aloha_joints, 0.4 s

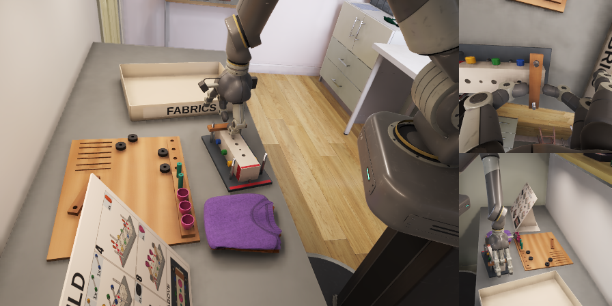R joints -7 40 -37 119 33 38 -14, 483 -200 70, 1 -3 -100, 57 -82 3, 24, tips 0 -25 158, 30 113 166, 0 23 160, -30 113 166. Torso joints 773. Camera 367 574 588, 10 -77 -62, -96 -23 14
[-0.127, 0.702, -0.647, 2.082, 0.574, 0.661, -0.247, 0.16, 0.000, -0.025, 0.158, 0.030, 0.113, 0.166, 0.000, 0.023, 0.160, -0.030, 0.113, 0.166, 0.773]

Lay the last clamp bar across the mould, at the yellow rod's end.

[-0.136, 0.691, -0.659, 2.084, 0.558, 0.673, -0.241, 0.16, 0.000, -0.026, 0.158, 0.030, 0.123, 0.158, 0.000, 0.023, 0.160, -0.030, 0.125, 0.158, 0.773]
